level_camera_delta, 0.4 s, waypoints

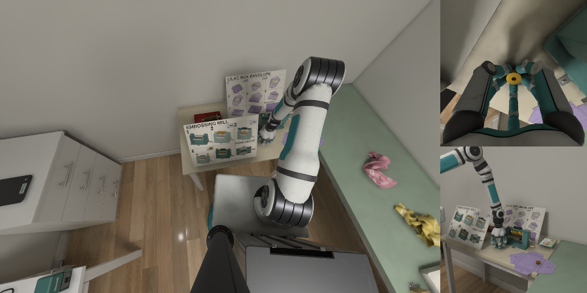R 305 905 498, 0 100 0, 100 0 -2, 25, tips 0 -19 147, 20 -7 147, 12 17 147, -12 17 147, -20 -6 147. Base. Camera 921, 0 90 44, 100 0 0

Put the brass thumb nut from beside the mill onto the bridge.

R500500500500500500482t500510494i487504493m490487492r509488493l514504493 B500500500
